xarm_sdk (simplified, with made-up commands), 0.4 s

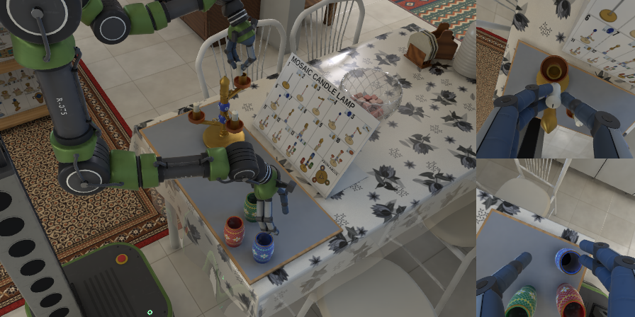R 475 -397 922, 10 -44 -89, -88 -46 12, 67, tips 0 -43 145, 12 41 147, -12 41 147. L 663 88 1056, 0 0 -100, 33 -94 0, 9, tips 0 14 145, 12 -12 146, -12 -14 147. Base. Camera -29 -922 1892, 40 57 -72, 84 -54 3
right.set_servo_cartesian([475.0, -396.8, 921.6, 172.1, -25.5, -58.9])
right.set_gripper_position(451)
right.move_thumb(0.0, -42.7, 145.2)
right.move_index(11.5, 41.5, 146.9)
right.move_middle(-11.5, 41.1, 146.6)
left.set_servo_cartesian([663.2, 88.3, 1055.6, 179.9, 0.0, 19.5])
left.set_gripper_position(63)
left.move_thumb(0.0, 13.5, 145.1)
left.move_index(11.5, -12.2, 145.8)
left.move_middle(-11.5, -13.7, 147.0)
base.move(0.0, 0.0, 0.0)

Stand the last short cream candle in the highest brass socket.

right.set_servo_cartesian([444.4, -397.3, 895.8, 179.7, -8.2, -88.3])
right.set_gripper_position(452)
right.move_thumb(0.0, -42.8, 145.0)
right.move_index(11.5, 42.4, 146.4)
right.move_middle(-11.5, 42.1, 146.4)
left.set_servo_cartesian([663.3, 88.4, 1055.7, 179.9, 0.1, 19.5])
left.set_gripper_position(0)
left.move_thumb(0.0, 4.1, 141.8)
left.move_index(11.5, -6.4, 143.8)
left.move_middle(-11.5, -3.4, 143.1)
